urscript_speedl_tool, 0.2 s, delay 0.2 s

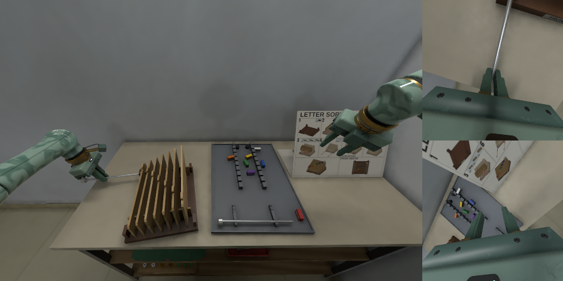R 380 305 342, 0 94 34, 77 22 -60, 40. L -459 520 388, 22 97 3, 16 0 -99, 7. Base. Head 0 39. Camera 1341, 0 63 78, 100 0 0

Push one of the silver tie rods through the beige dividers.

speedl(in_tool([0.000, 0.000, 0.000, 0.00, 0.00, 0.00]), a=5) # right
rq_move(162) # right
speedl(in_tool([0.020, 0.000, 0.004, 0.00, 0.00, 0.00]), a=5) # left
rq_move(255) # left
set_base([0.000, 0.000, 0.00])
set_head([0.00, 0.00])
